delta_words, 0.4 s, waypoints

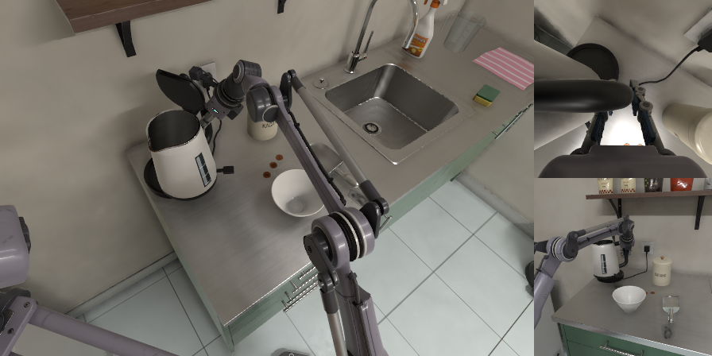R -138 569 602, -50 83 26, 41 -4 91, 22. Camera 1643, 5 81 59, 100 -6 0

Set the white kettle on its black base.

R left 16 down 14 away 32 tipnear 2 cw 16 tipleft 1 close 22
